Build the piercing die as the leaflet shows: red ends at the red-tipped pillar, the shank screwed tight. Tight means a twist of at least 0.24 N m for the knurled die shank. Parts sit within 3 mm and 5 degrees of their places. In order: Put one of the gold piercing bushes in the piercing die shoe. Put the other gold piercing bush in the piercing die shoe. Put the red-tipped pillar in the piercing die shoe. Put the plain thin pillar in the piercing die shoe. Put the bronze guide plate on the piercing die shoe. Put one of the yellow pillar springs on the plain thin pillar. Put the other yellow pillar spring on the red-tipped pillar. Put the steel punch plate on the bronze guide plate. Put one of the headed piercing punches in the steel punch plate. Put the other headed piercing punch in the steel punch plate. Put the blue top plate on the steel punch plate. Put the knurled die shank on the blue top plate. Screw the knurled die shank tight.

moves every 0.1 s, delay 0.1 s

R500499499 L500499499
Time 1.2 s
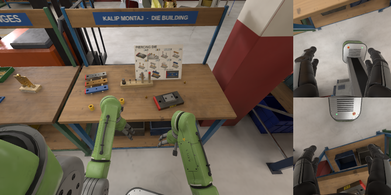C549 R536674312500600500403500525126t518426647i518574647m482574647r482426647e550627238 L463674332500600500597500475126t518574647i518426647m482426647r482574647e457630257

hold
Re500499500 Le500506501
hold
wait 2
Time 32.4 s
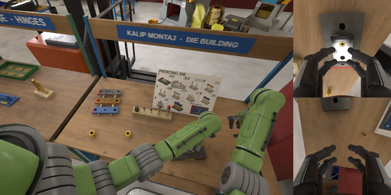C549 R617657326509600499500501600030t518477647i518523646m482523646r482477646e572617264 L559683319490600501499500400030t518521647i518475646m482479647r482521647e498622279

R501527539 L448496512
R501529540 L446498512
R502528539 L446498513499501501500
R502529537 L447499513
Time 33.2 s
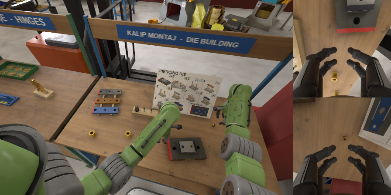C549 R619681355510600498500502600030t518477647i518523646m482523646r482477646e579614286 L518680329491600500496500400026t518521647i518479646m482479647r482521647e472629271

R499512500 L447499512
R499506498 L452504511500501501500
L460509509
L474514506500501501500
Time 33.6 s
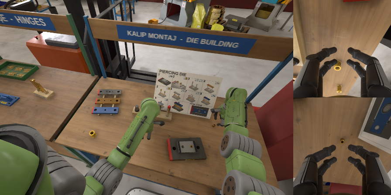C549 R620687357510600500500500600030t518477647i518523646m482523646r482477646e580614288 L497681334491600500495500400026t518521647i518479646m482479647r482521647e464630268

L488515503
L497510500
hold
hold
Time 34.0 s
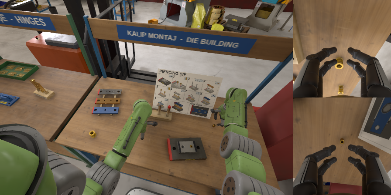C549 R620687357510599500500500600030t518477647i518523646m482523646r482477646e580615287 L490686336490600500494500400026t518521647i518479646m482479647r482521647e462633267

hold
hold
hold
R500499499
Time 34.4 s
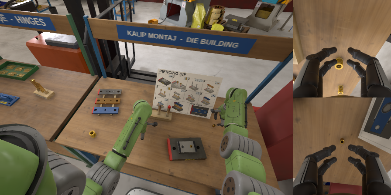C549 R620687357510599500500500600030t518477647i518523646m482523646r482477646e580615287 L490686336490600500494500400026t518521647i518479646m482479647r482521647e462633267

hold
hold
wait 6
R499507499
R500515499
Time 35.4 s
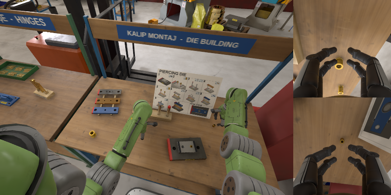C549 R620687357510599500500500600030t518477647i518523646m482523646r482477646e580615287 L490686336490600500494500400026t518521647i518479646m482479647r482521647e462633267

R500520499
R500521499
R500520498
R500516498
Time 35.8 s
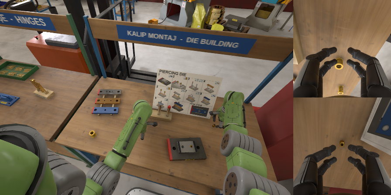C549 R620695357510600500500500600030t518477647i518523646m482523646r482477646e581614289 L490686336490600500494500400026t518521647i518479646m482479647r482521647e462633267

R499508499
R499501499
hold
hold
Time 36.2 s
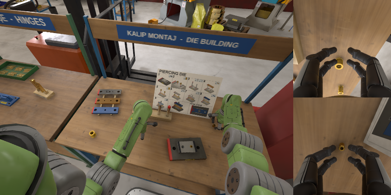C549 R620699357510599500500500600030t518477647i518523646m482523646r482477646e581613290 L490686336490600500494500400026t518521647i518479646m482479647r482521647e462633267

Rt500503500i500498500m500498500r500502500
Rt500505500i500496500m500496500r500505500
Rt500505500i500496500m500496500
Rt500505500i500496500m500496500r500505500
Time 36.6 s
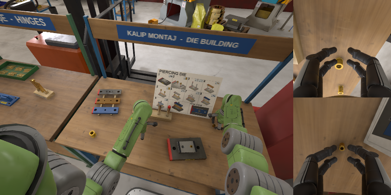C549 R620699357510599500500500600024t518481647i518521646m482521646r482480646e581613290 L490686336490600500494500400026t518521647i518479646m482479647r482521647e462633267

Rt500505500i500496500m500496500r500505500
Rt500505500i500496500m500496500r500505500
Rt500505500i500496500m500496500r500505500
Rt500505500i500496500m500496500r500505500
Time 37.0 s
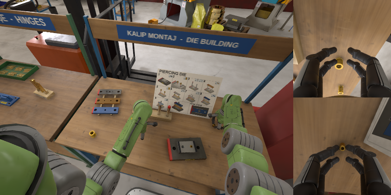C549 R620699357510599500500500600014t518486647i518517646m482516646r482485646e581614290 L490686336490600500494500400026t518521647i518479646m482479647r482521647e462633267

Rt500500499i500501500m500496500r500505500
Rt500499499m500495500r500505500
Ri500500499m500495500r500505500
Ri500499500m500495500r500505500
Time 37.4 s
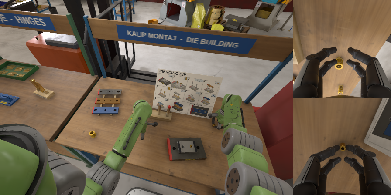C549 R620699357510599500500500600015t518487646i518517647m482512646r482491647e581613290 L490686336490600500494500400026t518521647i518479646m482479647r482521647e462633267

Rm500495500r500505500
Rm500495500
Rt500501500i500497499m500498499r500503499
Rt500505498i500492497m500493496r500508496
R499498498t500507498i500489496m500490495r500511495
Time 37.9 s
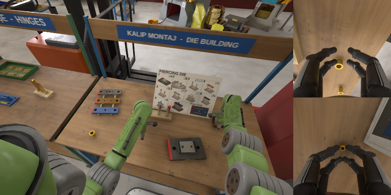C549 R620699357510599500500500600014t518486646i518517647m482508647r482494647e581613290 L490686336490600500494500400026t518521647i518479646m482479647r482521647e462633267

R498490498r500510495
R497481497
R491472494
R481468488
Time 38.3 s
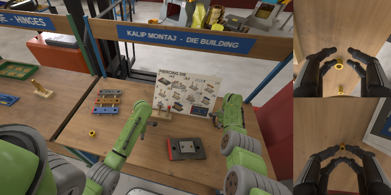C549 R620696356510599500500500600011t518487646i518515646m482507646r482495646e580615288 L490686336490600500494500400026t518521647i518479646m482479647r482521647e462633266

R469473480t500506497
R460482474
R455489471
R454492471
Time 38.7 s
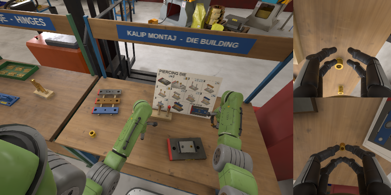C549 R609685349510599501500499600011t518488646i518515646m482507646r482496646e572624277 L490686336490600500494500400026t518521647i518479646m482479647r482521647e462633267

R454493471
R454494471
R454494471
R455494471
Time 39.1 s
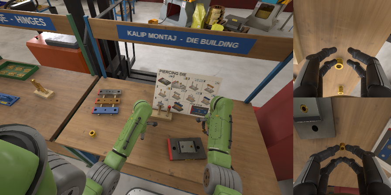C549 R590682338511599501500499600011t518488646i518515646m482507646r482496646e562631264 L490686336490600500494500400026t518521647i518479646m482479647r482521647e462633267

R454493470
R454493471
R456494472
R459497474
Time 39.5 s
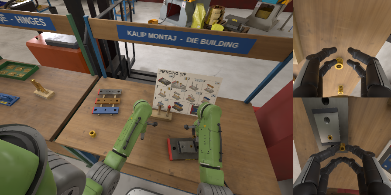C549 R572679326511599501500499600011t518488646i518515646m482507646r482496646e555634251 L490686336490600500494500400026t518521647i518479646m482479647r482521647e462633267

R469505480
R481513487
R491515494
R497513497
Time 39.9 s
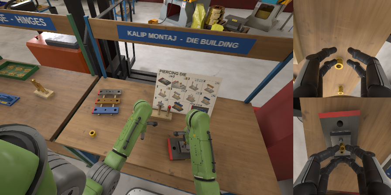C549 R559681318511599501500499600011t518488646i518515646m482507646r482496646e552636243 L490686337490600500494500400026t518521647i518479646m482479647r482521647e463633268

R499507499
hold
hold
hold
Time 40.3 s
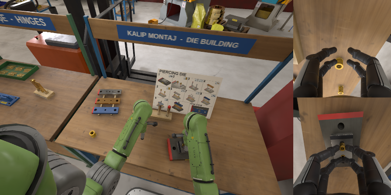C549 R558684318510599500500500600011t518488646i518515646m482507646r482496646e552637242 L490686336490600500494500400026t518521647i518479646m482479647r482521647e462633267

R500499499
hold
hold
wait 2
R500503498e500499499
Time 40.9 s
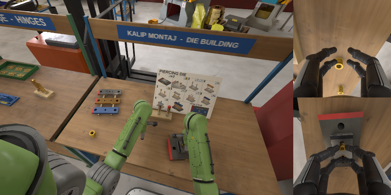C549 R558684318510599500500500600011t518488646i518515646m482507646r482496646e552637242 L490686336490600500494500400026t518521647i518479646m482479647r482521647e463633267

R500507498e500500498
R501508498e500501498
R501507499e500502499
R501504500
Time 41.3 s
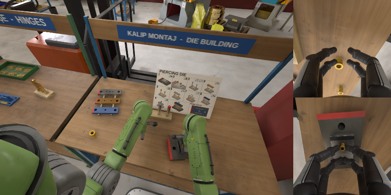C549 R558687317510599500500500600011t518488646i518515646m482507646r482496646e552637241 L490686336490600500494500400026t518521647i518479646m482479647r482521647e463633267

R499503499
R499501499
hold
hold
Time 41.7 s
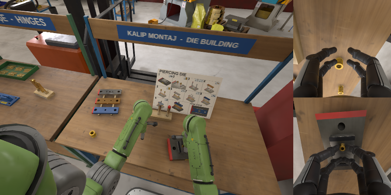C549 R558688317510599500500500600011t518488646i518515646m482507646r482496646e552638241 L490686336490600500494500400026t518521647i518479646m482479647r482521647e463633267

hold
hold
R501500499
hold
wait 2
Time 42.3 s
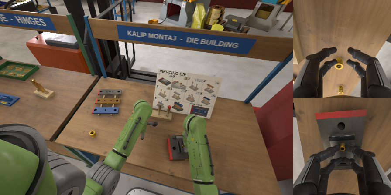C549 R559688317510599500500500600011t518488646i518515646m482507646r482496646e552638241 L490686336490600500494500400026t518521647i518479646m482479647r482521647e463633267

Rt500503499i500496499m500495498r500505498
Rt500499500i500499500m500499500r500501500
Ri500501500m500501500r500499500
Rt500498500i500502500m500502500r500498500
Rt500498500i500502500m500502500
